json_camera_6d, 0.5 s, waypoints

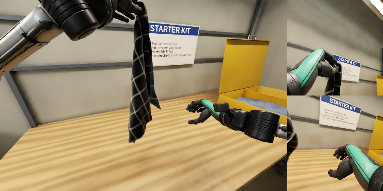R 208 87 465, -47 50 73, 19 -75 63, 50, tips 14 14 124, 21 79 125, 4 79 125, -13 80 121, -28 82 109. L -17 -250 301, 66 -17 73, 48 85 -23, 0, tips 15 -42 123, 21 -57 125, 4 -57 125, -13 -53 121, -28 -55 109. Base. Head 5 14. Camera 1314, -1 -92 -38
{"right": {"position": [0.208, 0.087, 0.465], "rotation": [-0.863, -0.436, -0.256, 0.192, -0.751, 0.632], "gripper": 0.050, "thumb": [0.014, 0.014, 0.124], "index": [0.021, 0.079, 0.125], "middle": [0.004, 0.079, 0.125], "ring": [-0.013, 0.080, 0.121], "little": [-0.028, 0.082, 0.109]}, "left": {"position": [-0.017, -0.250, 0.301], "rotation": [0.582, -0.504, -0.638, 0.479, 0.847, -0.232], "gripper": 0.000, "thumb": [0.015, -0.042, 0.123], "index": [0.021, -0.057, 0.125], "middle": [0.004, -0.057, 0.125], "ring": [-0.013, -0.053, 0.121], "little": [-0.028, -0.055, 0.109]}, "base": [0.000, 0.000, 0.000], "head": [0.086, 0.246]}

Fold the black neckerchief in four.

{"right": {"position": [0.220, 0.077, 0.446], "rotation": [-0.701, -0.651, -0.292, 0.374, -0.684, 0.627], "gripper": 0.050, "thumb": [0.015, 0.014, 0.124], "index": [0.021, 0.079, 0.125], "middle": [0.004, 0.079, 0.125], "ring": [-0.013, 0.080, 0.121], "little": [-0.028, 0.082, 0.109]}, "left": {"position": [-0.017, -0.259, 0.327], "rotation": [0.582, -0.504, -0.638, 0.479, 0.847, -0.232], "gripper": 0.000, "thumb": [0.016, -0.046, 0.122], "index": [0.021, -0.054, 0.124], "middle": [0.004, -0.057, 0.125], "ring": [-0.013, -0.053, 0.121], "little": [-0.028, -0.055, 0.109]}, "base": [0.000, 0.000, 0.000], "head": [0.087, 0.246]}
